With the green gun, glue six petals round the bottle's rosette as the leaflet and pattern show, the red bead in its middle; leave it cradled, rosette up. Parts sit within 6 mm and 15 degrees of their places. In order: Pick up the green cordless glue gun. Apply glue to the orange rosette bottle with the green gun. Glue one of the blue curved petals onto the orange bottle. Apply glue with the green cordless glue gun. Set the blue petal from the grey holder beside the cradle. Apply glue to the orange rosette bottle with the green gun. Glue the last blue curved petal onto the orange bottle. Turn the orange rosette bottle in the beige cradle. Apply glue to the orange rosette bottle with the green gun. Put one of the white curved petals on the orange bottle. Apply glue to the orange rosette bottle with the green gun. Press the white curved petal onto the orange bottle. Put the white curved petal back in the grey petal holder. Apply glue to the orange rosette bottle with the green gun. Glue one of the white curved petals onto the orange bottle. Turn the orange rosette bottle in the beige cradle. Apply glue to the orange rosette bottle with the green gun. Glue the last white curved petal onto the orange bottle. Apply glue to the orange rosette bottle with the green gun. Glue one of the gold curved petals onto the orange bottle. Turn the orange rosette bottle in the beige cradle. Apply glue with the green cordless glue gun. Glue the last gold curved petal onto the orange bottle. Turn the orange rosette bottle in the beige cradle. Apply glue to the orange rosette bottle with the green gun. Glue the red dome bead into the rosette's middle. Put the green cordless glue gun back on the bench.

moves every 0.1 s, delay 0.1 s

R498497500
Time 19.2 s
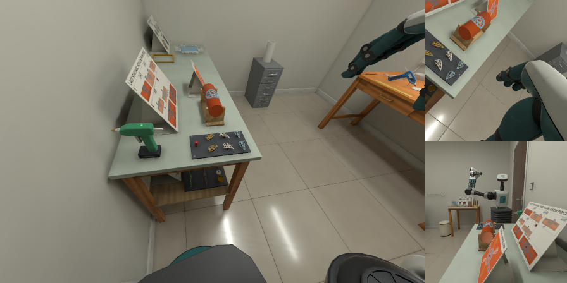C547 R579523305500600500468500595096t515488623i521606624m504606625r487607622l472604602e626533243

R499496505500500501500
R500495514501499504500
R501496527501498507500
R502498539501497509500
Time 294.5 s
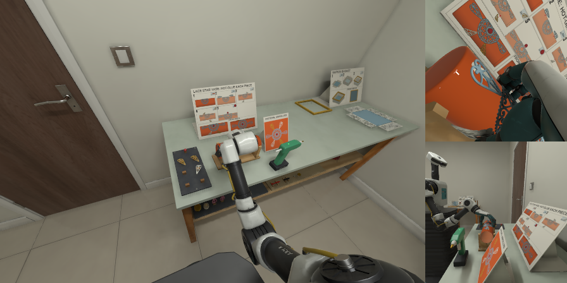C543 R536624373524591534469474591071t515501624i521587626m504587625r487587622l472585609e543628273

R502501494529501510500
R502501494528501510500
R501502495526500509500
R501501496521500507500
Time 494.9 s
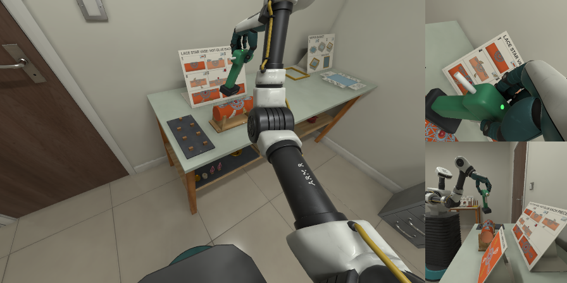C548 R533540388505596526424486563026t516525624i521566626m504567625r487566622l473563609e544557315

hold
B501498503
B506493513
R499498499 B512487527
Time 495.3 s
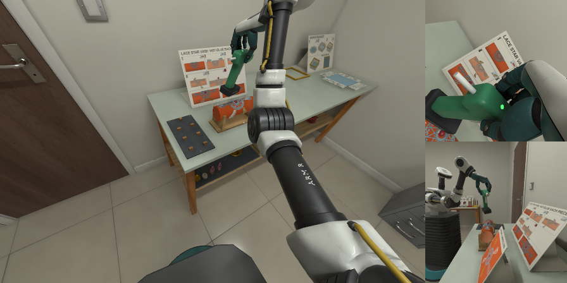C548 R533540389505596527424486563026t516525624i521566626m504567625r487566622l473563609e544558315

B518480541
Rt499529490r501495499 B523474553
B528470564
B532467570
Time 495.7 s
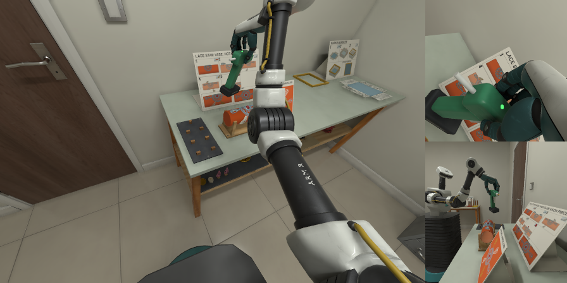C547 R533540389505596527424486563026t516525624i521566626m504567625r488566622l473563609e544558315

B533465573
B534465575
B532467572
B529469566
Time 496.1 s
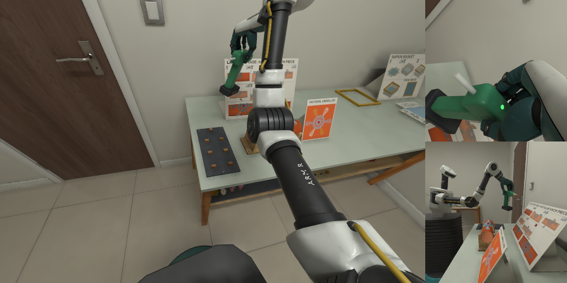C548 R532540389505596526424486563026t516525624i521566626m504567625r488566622l473563609e543558315

B525473557
B521478546
B514484532
B508491518
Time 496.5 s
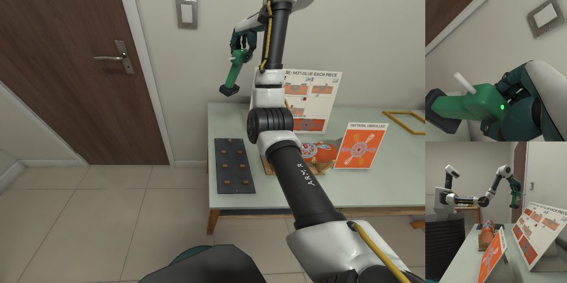C548 R532540388505596526424486563026t516525624i521566626m504567625r488566622l473563609e543557314

hold
hold
hold
hold
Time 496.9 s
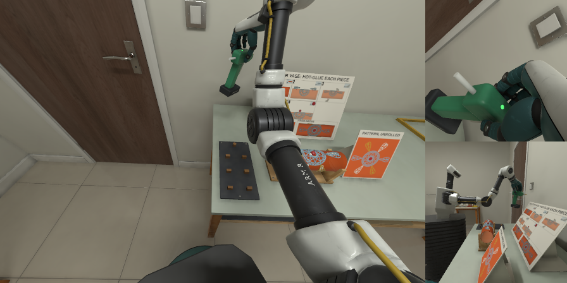C548 R532539388505596527424486563026t516525624i521566626m504567625r488566622l473563609e543558314

R501499501
hold
hold
Rr500494498l499500500
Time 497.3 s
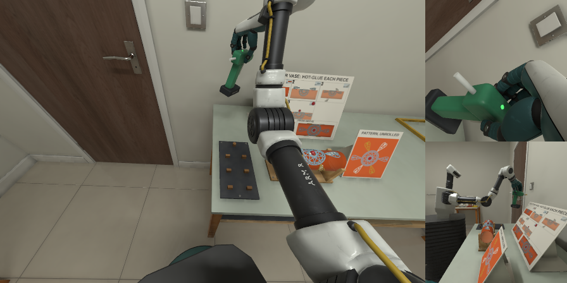C548 R533540389505596526424486563026t516525624i521566626m504567625r488566622l473563609e543558314

hold
hold
R500504501500497499500
R500512505500493498500
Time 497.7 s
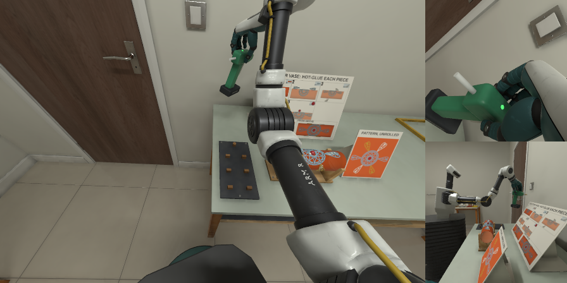C548 R533540389505596527424486563026t516525624i521566626m504567625r488566622l472563609e543558315

R501526511501488496500
R501537515501483494500
R502546516501479493500l501499500
R503549514502476493500
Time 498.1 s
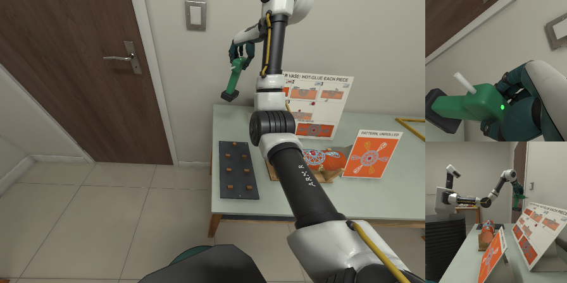C548 R533550393506596528415490551026t516525624i521566626m504567625r488566622l472563609e546560314

R504551512503476494500
R503550510503478495500
R502545508503483496500
R501538504502488498500
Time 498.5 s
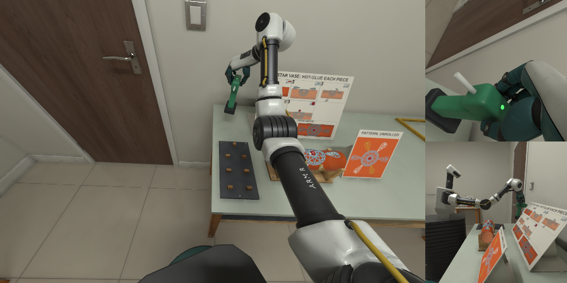C548 R535571399505595532402498521026t516525624i521566626m504567625r488566622l473562609e549564314

R501530501501494499500
R500521499
R500513498
R499508497
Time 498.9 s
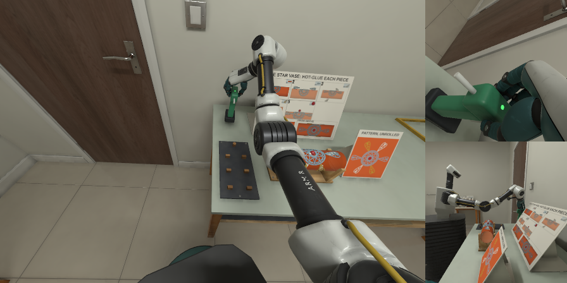C548 R535585401503594534401499511026t516525624i521566626m504567625r488566622l473562609e550569312

R499505497
R499501498
hold
hold
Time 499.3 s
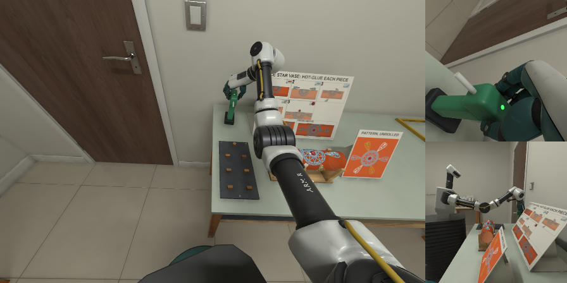C548 R535588401503594534401499511026t516525624i521566626m504567625r488566622l473562609e551571312

R500500498t499522493i499487496m500494498r500496498
Rt500508498i500495499m500498499r500499500
Rt500499500i500501500m500501500r500501500l500501500
Rt500497500i500503500m500503500r500503500l500504500
Rt500495500i500505500m500505500r500505500
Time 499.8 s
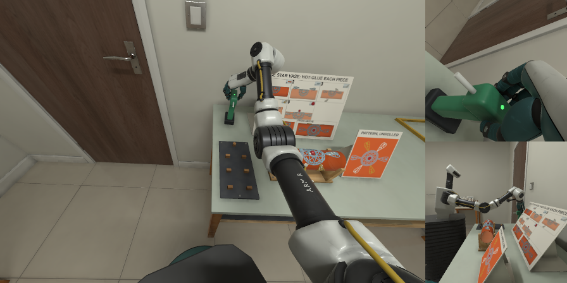C548 R535588401503594534401499511030t516523624i521568626m504568625r487568622l473563609e551571312

Rt499488500i500513500m500514500r500512500l499515501
Rt499491500i500513499r500512500l500515501
Rt499495500i500507500m500506500r500508500l501518499
Ri500501500r500502500l501508499
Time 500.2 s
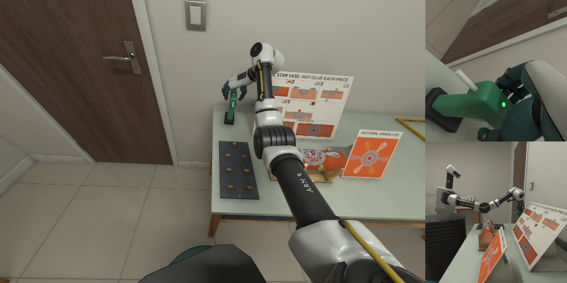C548 R536589401503594534401499511052t515514624i521581625m504581625r487579622l472578610e551571312

Rt500501500i500498500l500502499
Rt500495500i500504500m500505500r500505500l500504500
Rt500491500i500509500m500509500r500510500l500508499
hold
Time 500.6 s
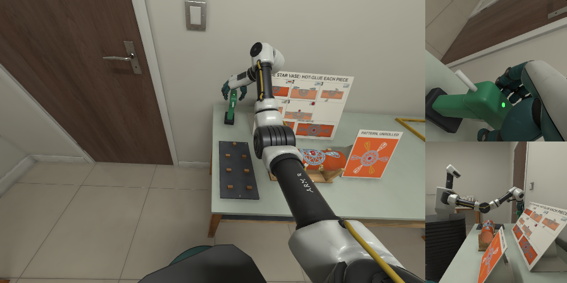C548 R535588401503594534401499511060t515509625i521584626m504585625r487585622l473588609e551571312

R499497498m500505500
Rl500501500
hold
hold
R499495497
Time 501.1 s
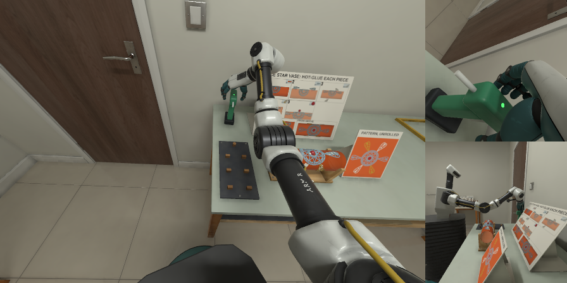C548 R535588401503594534401499511070t515505624i521589626m504589625r487590622l473592608e551571312

R499490495501499500500
R499482492
R499475490
R499466488500500499500
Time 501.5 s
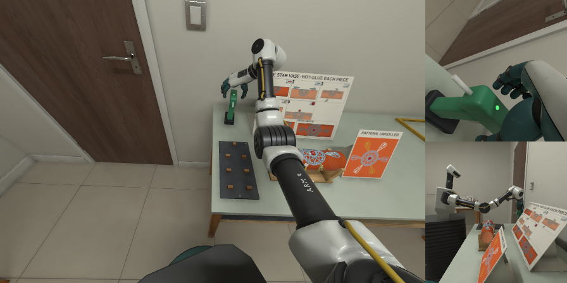C548 R535584399503594535400499510070t515505624i521589626m504589625r487590622l473591608e551571312

R499459487
R498454489
R498453491
R498453492
